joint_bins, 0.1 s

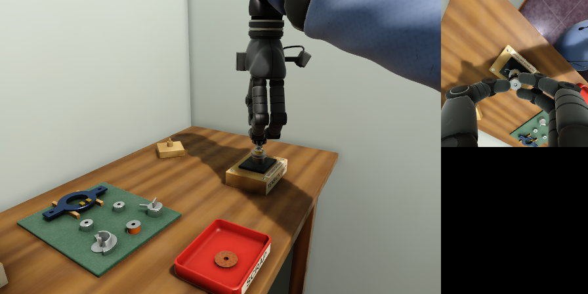R joints 20 -8 -6 89 -16 -109 -144, 791 -69 95, 1 0 -100, -98 22 -1, 11, tips 0 -19 158, 15 15 160, -15 14 160. Torso joints 931. Base. Camera 287 188 289, 88 -31 -37, -33 -94 1

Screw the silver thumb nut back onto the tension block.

128 132 122 128 144 128 162 0 128 128 128 128 128 128 128 127 128 128 128 128 128
